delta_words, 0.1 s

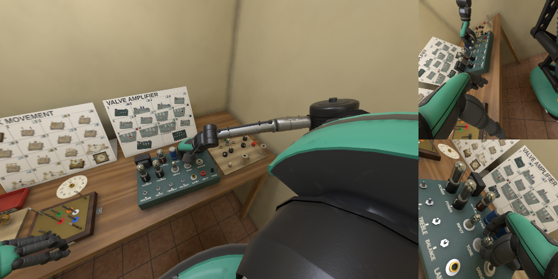R -94 493 394, -3 100 3, -83 -5 55, 26, tips 14 26 124, 23 67 125, 6 67 125, -10 42 57, -22 41 52. L -379 425 17, 0 100 0, -62 0 -79, 96, tips 15 12 123, 21 -106 124, 4 -106 125, -13 -107 122, -28 -104 102. Base. Head -37 42. Camera 588, 1 68 73, 100 -1 0

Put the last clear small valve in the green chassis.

R right 1 up 6 tipaway 0 open 4t500499500i500502500m501503500r500499506l501499504 L right 0
